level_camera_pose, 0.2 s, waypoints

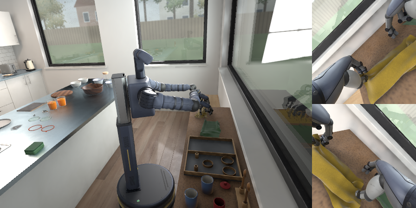R 395 735 1526, 2 100 0, 100 -2 -8, 62, tips 15 8 124, 24 85 126, 6 85 126, -10 40 66, -21 39 60. L 436 743 1709, 13 99 -6, -90 14 41, 0, tips 16 -44 122, 23 -56 125, 6 -56 124, -10 -43 56, -22 -41 51. Base. Camera 768, -2 37 93, 100 7 0
R599684632502600500600498492062t500500500i500500500m500500500r500500500l500500500 L609686677513599494410514541000t500500500i500500500m500500500r500500500l500500500 B500500500

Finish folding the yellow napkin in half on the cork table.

R597687633502600500600498492052t500507500i500495500m500495500l500500499 Lt501495498i499504499m500501499r499500500
